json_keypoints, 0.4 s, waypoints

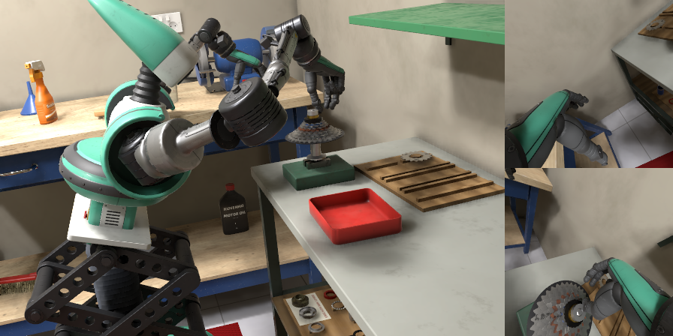R 545 -84 996, -1 0 -100, 85 52 -1, 28, tips 9 27 123, 24 71 125, 6 70 125, -10 40 65, -21 39 59. L 454 297 984, 0 -1 -100, -100 0 0, 96, tips 15 12 123, 21 -106 124, 4 -106 125, -13 -107 122, -28 -104 102. Base. Camera 109 -1364 1315, 18 93 -32, 97 -22 -12
{"right": {"points": [546.2, -83.7, 1116.4, 524.8, -96.8, 996.6, 566.2, -71.6, 996.2], "thumb": [8.6, 27.3, 122.7], "index": [23.9, 70.9, 125.0], "middle": [6.3, 70.5, 124.9], "ring": [-9.7, 40.3, 65.5], "little": [-21.5, 38.9, 59.2]}, "left": {"points": [453.7, 297.7, 1104.2, 395.7, 296.9, 984.3, 511.7, 297.0, 984.2], "thumb": [15.1, 12.0, 123.1], "index": [21.1, -105.7, 124.2], "middle": [4.0, -106.2, 125.3], "ring": [-12.5, -106.9, 121.6], "little": [-28.1, -104.4, 102.2]}, "base": [0.0, 0.0, 0.000]}

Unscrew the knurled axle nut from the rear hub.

{"right": {"points": [517.1, -91.9, 1117.0, 494.1, -106.0, 997.2, 539.0, -79.0, 996.9], "thumb": [20.0, 22.6, 124.6], "index": [23.8, 71.0, 124.9], "middle": [6.4, 70.4, 124.9], "ring": [-9.8, 40.4, 65.3], "little": [-20.8, 38.8, 58.4]}, "left": {"points": [452.7, 298.4, 1104.6, 394.8, 297.4, 984.6, 510.8, 297.6, 984.7]}, "base": [-0.2, 0.4, 0.001]}
